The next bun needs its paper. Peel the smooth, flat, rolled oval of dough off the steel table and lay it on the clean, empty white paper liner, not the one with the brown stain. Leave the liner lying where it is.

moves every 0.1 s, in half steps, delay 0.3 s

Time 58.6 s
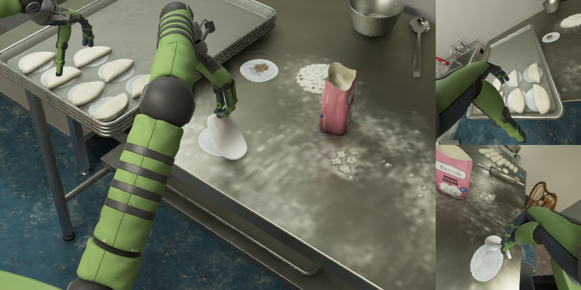C542 R493772588503600497571496430000t515533646i523547643m507546644e469706512 L404745612500600500462500407118t515527641i523390644m506390644e321679527

R488498506
R478502515500500502500
R467512525
R463526529e471524537
R465542529e467526539
R469554527
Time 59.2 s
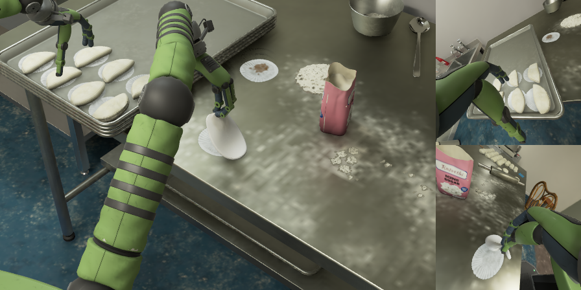C542 R491772590503600497571496430000t515533646i523547643m507546644e468706514 L404745612500600500462500407118t515527641i523390644m506390644e321679527

R475560523
R479562519
R482558513
R488554508
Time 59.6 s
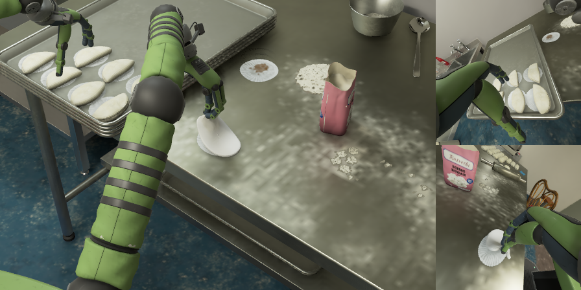C542 R486779595503600497571496430000t515533646i523547643m507546644e463711520 L404746612500600500462500407118t515527641i523390644m506390644e321679527

R492544504
R496536502
R498520500
hold
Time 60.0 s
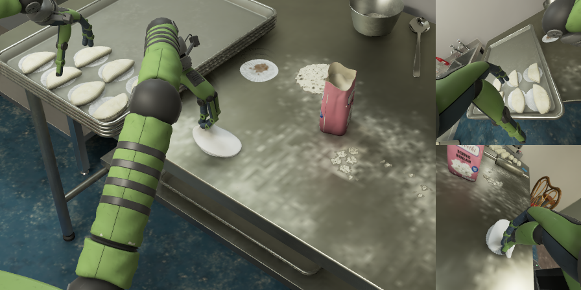C542 R482789598502600497571496430000t515533646i523547643m507546644e462715524 L404746612500600500462500407118t515527641i523390644m506390644e321679527

hold
hold
hold
hold
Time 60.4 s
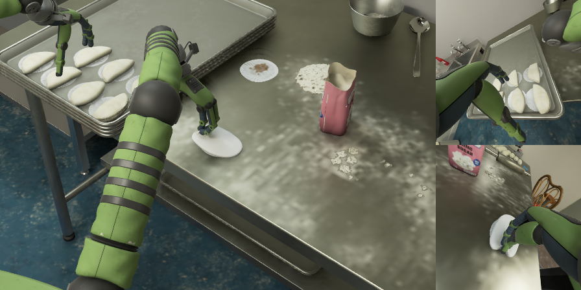C542 R482794599502600497571496430000t515533646i523547643m507546644e462717525 L404745612500600500462500407118t515527641i523390644m506390644e321679527

R500500498
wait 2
Rt500510500i499495498m499497498
R500498496t500498501i500506500m500508500
R500492496t500485501i500517501m500519500
R500482498t500480500i500521501m500517500
R500466498t500482499m500515500
R498452498t500492499i500507500
R496434500
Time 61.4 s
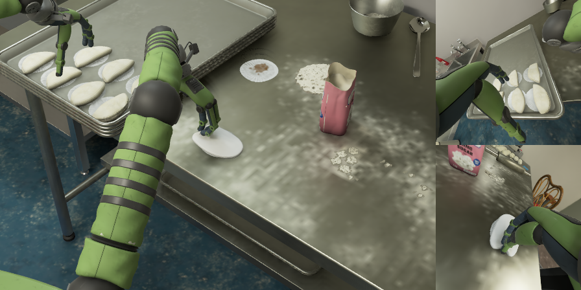C542 R482794599502600497571496430009t515529647i523553643m506554644e462717525 L404746612500600500462500407118t515527641i523390644m506390644e321679527

R494422504
R488414510
R482412515
R478422517
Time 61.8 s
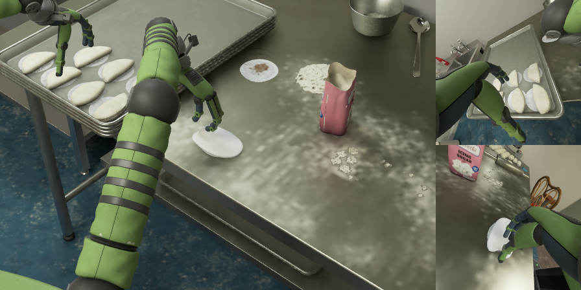C542 R482787599502600497571496430039t515514646i523568644m506568644e461715524 L404745612500600500462500407118t515527641i523390644m506390644e321679527

R478434515
R482450513e461516521
R488462510e461514519
R490478506
